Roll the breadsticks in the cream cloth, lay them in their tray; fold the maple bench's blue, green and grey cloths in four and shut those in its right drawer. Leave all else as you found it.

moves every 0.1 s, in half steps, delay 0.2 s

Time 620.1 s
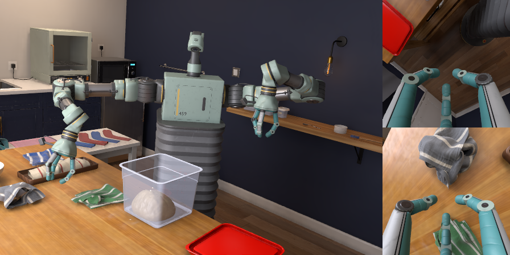C514 R383649592476589461540545580041t500471646i525515646m475514647e367580677 L577594617496600492445504583030t500523646i520488647m480489647e635555660

R491530494480510501500
R493528497480510501500
R493524497483508500500
R493522497485506500500
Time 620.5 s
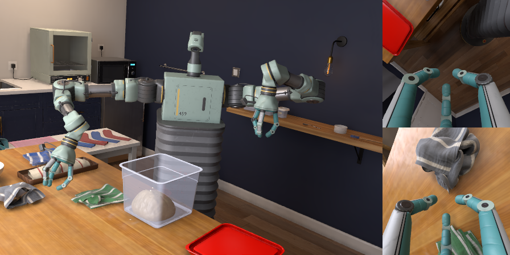C514 R381655590473584453544554572041t500471646i525515646m475514646e367581678 L577594617496600493445504583030t500523646i520488647m480489647e635555660

R493518495489504500500
R494514493491504501500
R495510491
R494506489
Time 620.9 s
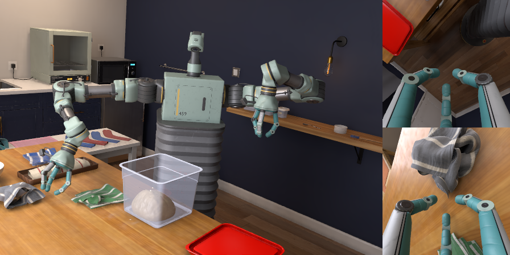C514 R380659589471580448547559566041t500471646i525515646m475514646e367583678 L577594617496600492445504583030t500523646i520488647m480489647e635555660

R495504485
R496502483
R498500484
R499500487
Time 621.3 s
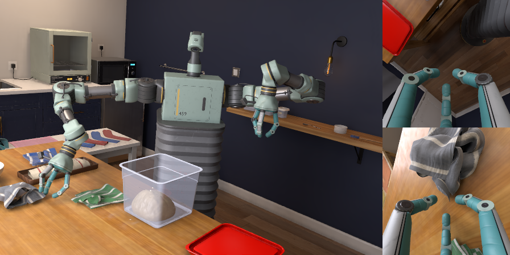C514 R379660587471579447547561564041t500471646i525515646m475514646e367583676 L577594617496600493445504583030t500523646i520488647m480489647e635555660

hold
hold
hold
hold
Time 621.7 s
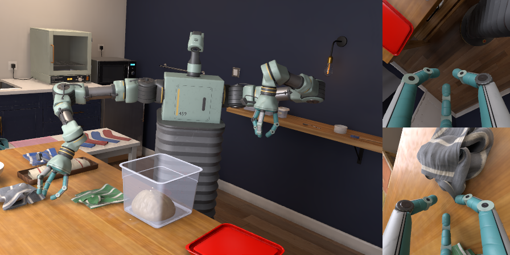C514 R378661585471579447547560564041t500471646i525515646m475514646e368584674 L577594617496600493445504583030t500523646i520488647m480489647e635555660

hold
R503496499
R504496495
R505496493
R503496493
R503494493
